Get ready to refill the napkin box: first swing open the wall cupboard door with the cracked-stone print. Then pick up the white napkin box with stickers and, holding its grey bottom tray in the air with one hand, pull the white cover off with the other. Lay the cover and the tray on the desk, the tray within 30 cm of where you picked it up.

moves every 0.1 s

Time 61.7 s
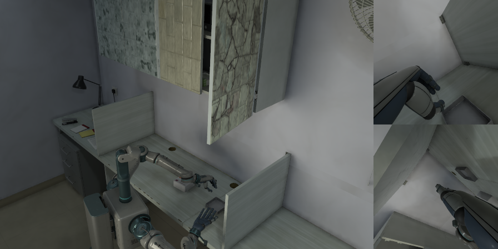C527 R533822616528412538544547577027t555604574i527641592m504651596r482642592l460621581e503810506 L546843689544590503424539448023t515472622i521434623m504434623r487433620l472430608e428790710

hold
hold
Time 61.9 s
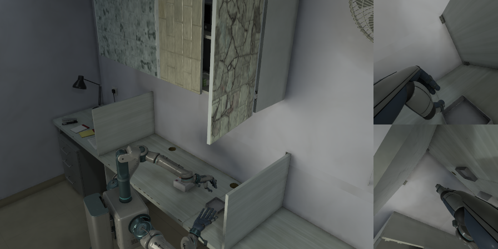C527 R533822616528412538544547577027t555604574i527641592m504651596r482642592l460621581e503810506 L546843689544590503424539448023t515472622i521434623m504434623r487433620l472430608e428790710

done
